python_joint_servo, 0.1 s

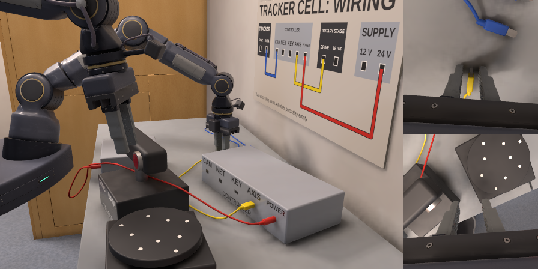R joints -23 36 -10 70 -15 70 4, 575 -118 221, 17 4 -98, 24 -97 1, 34. L joints 22 50 1 62 -22 62 48, 573 430 14, 0 0 -100, 87 -50 0, 23. Torso joints 524. Base. Camera 900 -596 415, -35 89 -30, 93 36 0
right.servo_j([-0.405, 0.627, -0.172, 1.229, -0.262, 1.214, 0.075])
right.gripper.move(0.034)
left.servo_j([0.391, 0.874, 0.017, 1.080, -0.387, 1.078, 0.834])
left.gripper.move(0.023)
torso.move(0.524)
base.move(0.000, 0.000, 0.000)

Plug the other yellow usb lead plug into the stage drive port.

left.gripper.move(0.000)
